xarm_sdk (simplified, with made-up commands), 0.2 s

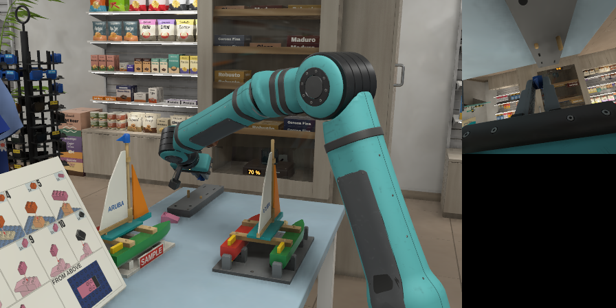R 632 -655 861, -12 -81 -57, 99 -15 0, 15. Base. Camera 264 816 1258, 18 -96 -21, -98 -19 1
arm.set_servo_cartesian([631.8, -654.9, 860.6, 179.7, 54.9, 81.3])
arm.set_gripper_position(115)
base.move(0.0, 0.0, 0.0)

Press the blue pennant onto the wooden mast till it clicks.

arm.set_servo_cartesian([609.6, -627.3, 913.9, 179.8, 54.9, 81.3])
arm.set_gripper_position(0)
